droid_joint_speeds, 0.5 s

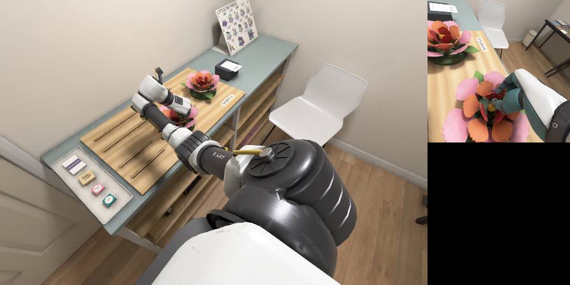R joints 42 14 52 -24 -100 130, 530 -473 102, 29 -14 -95, -72 -68 -12, 4, tips 15 33 125, 16 61 125, 7 44 70, -10 41 63, -22 40 56. Torso joints 446. Base. Head -53 53. Camera 37 -64 691, 36 -48 -80, -80 -60 0

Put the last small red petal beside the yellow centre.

[-0.05, 0.02, 0.18, 0.01, -0.12, -0.06, 0.94, -0.002, 0.001, 0.000, 0.000, 0.000, 0.000, 0.000, 0.000, 0.008, 0.000, 0.001, 0.003, 0.002, -0.002, 0.005, 0.000, 0.000, 0.000, 0.000, 0.00, 0.00]
